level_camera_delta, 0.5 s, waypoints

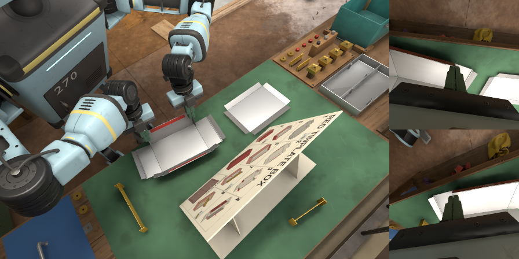R -235 674 370, 9 98 -17, 88 0 48, 0. L -80 673 455, 8 98 -17, 87 1 49, 0. Base. Camera 725, -8 86 50, 100 10 0

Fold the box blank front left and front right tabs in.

R494500481500476500520 L475500510501477499520 B500500500
